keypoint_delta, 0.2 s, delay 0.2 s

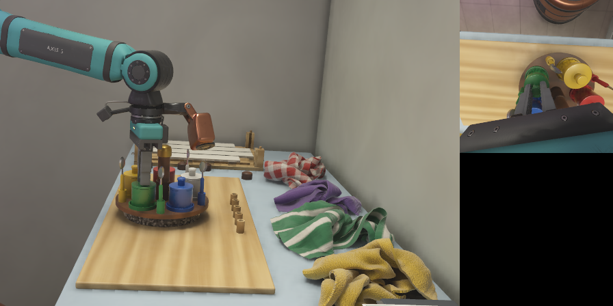R -160 316 1120, 0 100 -1, -34 0 94, 17. Camera 428, 1 22 98, 100 -7 0

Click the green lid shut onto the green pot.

R499493500496500518507499487
